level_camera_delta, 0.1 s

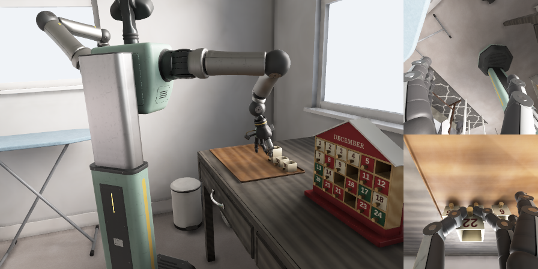R 305 435 1306, 24 97 5, -29 2 96, 7, tips 0 -14 145, 23 81 144, 0 10 147, -23 77 146. L -558 106 1669, 0 100 0, 91 0 -40, 126, tips 0 76 145, 23 -74 147, 0 -74 147, -23 -74 147. Base. Camera 1303, -1 24 97, 100 5 0

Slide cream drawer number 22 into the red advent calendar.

R496503448500498499493t500511496i500500500m500483492r500500500 L500500500 B500500500
